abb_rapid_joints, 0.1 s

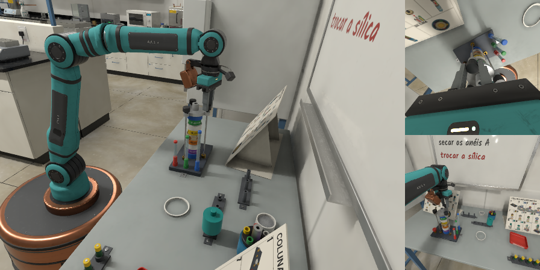R joints 0 9 78 0 93 -163, 746 -3 250, 0 0 -100, -30 -95 0, 26. Camera 855 -831 588, -12 87 -49, 98 18 7
MoveAbsJ [0.3,8.9,77.7,0.1,93.2,-162.7], vmax, fine, tool0;
g_MoveTo 26.2;

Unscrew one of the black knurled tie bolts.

MoveAbsJ [0.3,9.0,77.6,0.1,93.3,-162.4], vmax, fine, tool0;
g_MoveTo 16.3;
